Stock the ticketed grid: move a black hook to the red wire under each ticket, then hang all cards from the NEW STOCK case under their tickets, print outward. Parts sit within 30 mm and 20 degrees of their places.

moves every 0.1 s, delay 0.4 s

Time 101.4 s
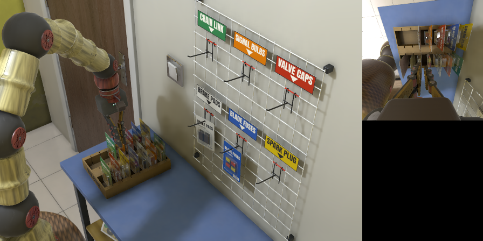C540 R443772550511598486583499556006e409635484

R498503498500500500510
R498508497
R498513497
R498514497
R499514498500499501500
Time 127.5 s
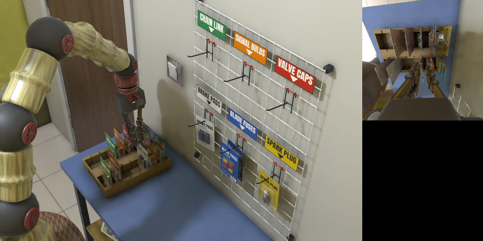C540 R457779559509598485583500556016e418643494

hold
hold
R499499499500500499483
hold
hold
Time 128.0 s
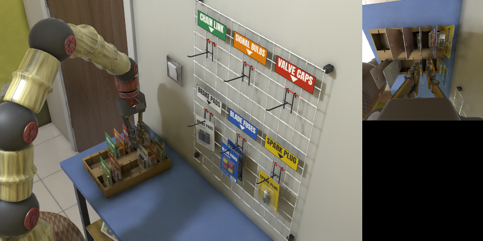C540 R457782559509598485583500556016e418644495

hold
hold
hold
hold
hold
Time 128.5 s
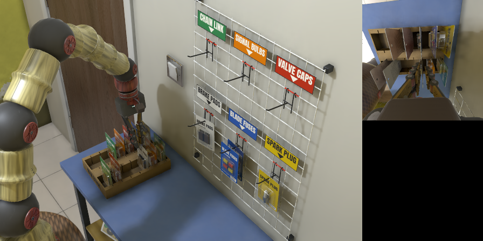C540 R457782559510598485583500556009e418645495

R500497499
R500492499
R499485498
R499475498
R499467498
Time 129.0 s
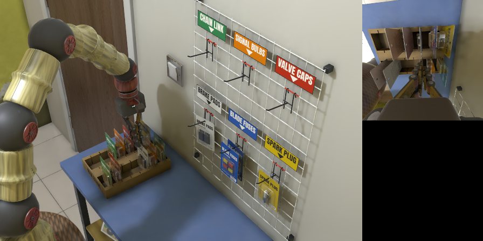C540 R457782559510598485583500556001e418645495

R499461499
R499459499
R499453499
R499450498
R499456497
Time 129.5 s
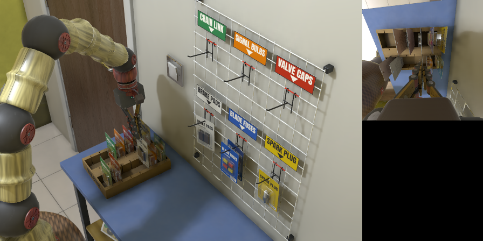C540 R457768559510598486583499556000e415639489

R500467494
R501478487
R503487478
R511489469500499500500
R521488464
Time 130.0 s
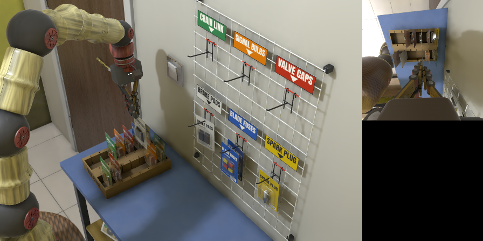C540 R457746558510598486583499556000e412632481

R528486460500498500500
R531486458
R532486458499498500500
R533486459499498500500
R533487469499498499500
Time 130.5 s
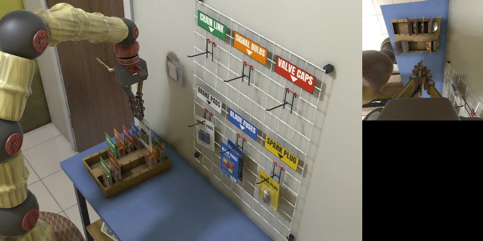C540 R465740542510599487582499558000e411626468

R534489481
R534493497
R531496508
R523498511
R513498508
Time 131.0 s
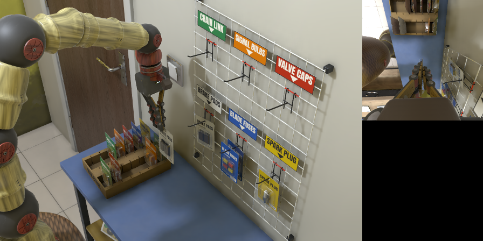C540 R483733524510599487580500560000e413624460

R505497502
hold
R499498498501500500500
hold
hold
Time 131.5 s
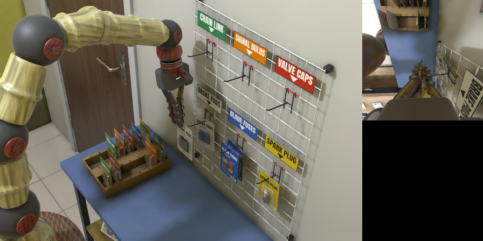C540 R494733529510598486580500560000e420627465

hold
hold
R498497498
hold
hold
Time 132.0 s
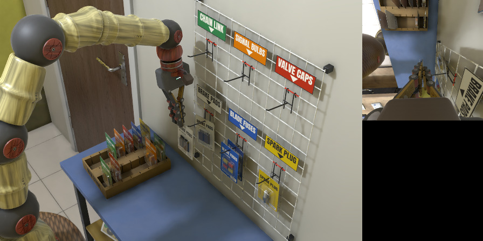C540 R494733529510599487580500560000e420627465

hold
R500498499
R501498500
R503498501500499500500
R504498501
R504499502
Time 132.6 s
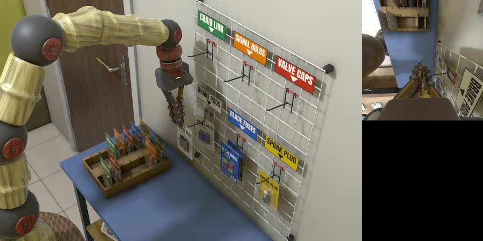C540 R494733529510599487580500560000e420627465

R503500502
R503500501
R503500501
R503500501
R503501501
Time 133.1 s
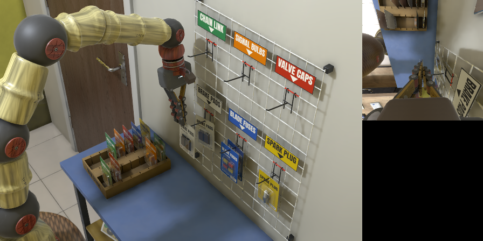C540 R496733530510599487579500561000e421628466

R503501501
R503500502
R504499502
R504499502
R504499502
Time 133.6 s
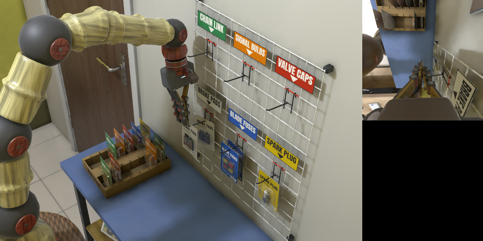C540 R498734532510599486579500561000e424629468

R503499501501500499500
R503499501502500498500
R504499502502500497500
R504499502503500496500
R504499502503500495500
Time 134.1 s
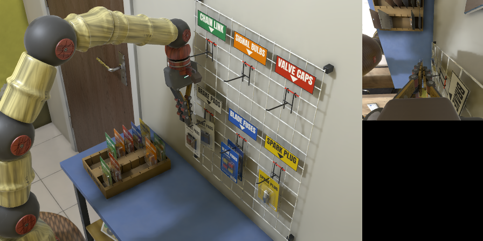C540 R501735534510599487579500561000e425630470

R503499502503500496500
hold
R500498499501500499500
hold
hold
